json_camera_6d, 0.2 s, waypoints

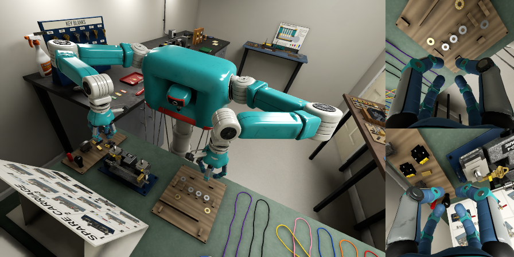R -352 24 683, -25 75 62, -15 60 -79, 27, tips 0 -20 123, 20 0 123, 0 20 123, -20 0 123. L 58 152 599, -14 76 64, -90 -37 25, 28, tips 0 21 123, 21 0 123, 0 -20 123, -21 0 123. Base. Camera 661, 14 -76 -64
{"right": {"position": [-0.352, 0.024, 0.683], "rotation": [0.957, 0.288, 0.038, -0.150, 0.600, -0.786], "gripper": 0.027, "thumb": [0.000, -0.020, 0.123], "index": [0.020, 0.000, 0.123], "middle": [0.000, 0.020, 0.123], "ring": [-0.020, 0.000, 0.123]}, "left": {"position": [0.058, 0.152, 0.599], "rotation": [-0.423, 0.536, -0.731, -0.896, -0.370, 0.247], "gripper": 0.028, "thumb": [0.000, 0.021, 0.123], "index": [0.021, 0.000, 0.123], "middle": [0.000, -0.020, 0.123], "ring": [-0.021, 0.000, 0.123]}, "base": [0.000, 0.000, 0.000]}

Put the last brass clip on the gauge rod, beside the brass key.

{"right": {"position": [-0.418, 0.024, 0.748], "rotation": [0.937, 0.085, 0.339, 0.205, 0.652, -0.730], "gripper": 0.026, "thumb": [0.000, -0.019, 0.123], "index": [0.019, 0.000, 0.123], "middle": [0.000, 0.020, 0.123], "ring": [-0.020, 0.000, 0.123]}, "left": {"position": [0.058, 0.152, 0.599], "rotation": [-0.427, 0.535, -0.729, -0.894, -0.370, 0.251], "gripper": 0.028, "thumb": [0.000, 0.021, 0.123], "index": [0.020, 0.000, 0.122], "middle": [0.000, -0.020, 0.123], "ring": [-0.020, 0.000, 0.124]}, "base": [0.000, 0.000, -0.001]}
